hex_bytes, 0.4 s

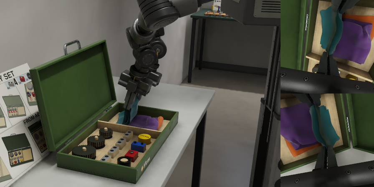R 10 530 1521, -31 95 -1, -90 -29 32, 4. L -26 527 1414, -26 96 13, 90 29 -32, 3. Base. Camera 632, 1 32 95, 100 -4 0

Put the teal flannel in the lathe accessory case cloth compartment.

7FA7408407997C579DF2C80A8E485987483B7B3F5A800800800
